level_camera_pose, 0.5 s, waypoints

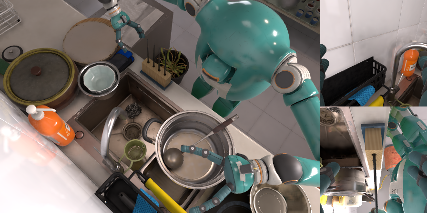R -98 859 741, 48 78 -41, 64 0 76, 99, tips 0 -59 146, 12 57 147, -12 58 147. L 96 577 77, -99 7 -9, -9 3 100, 126, tips 0 75 145, 12 -74 147, -12 -74 147. Base. Camera 1228, 3 91 42, 100 -4 0
R475715435548578459564500576099t500500500i500500500m500500500 L524644269401507491491503600126t500500500i500500500m500500500 B500500500

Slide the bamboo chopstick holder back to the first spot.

R474712437548578460564500576100m500501500
